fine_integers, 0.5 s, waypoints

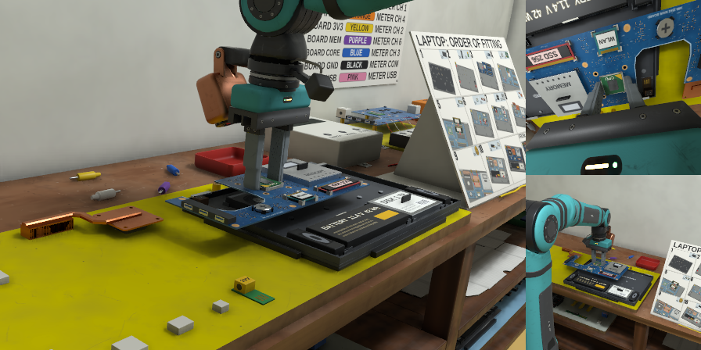R 607 -58 867, 0 0 -100, 27 96 0, 37. Camera 317 675 1086, 36 -90 -27, -91 -39 10
60682,-5761,86672,4281,31084,-32,3736

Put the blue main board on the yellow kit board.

63795,13880,86616,4266,31104,37,2597
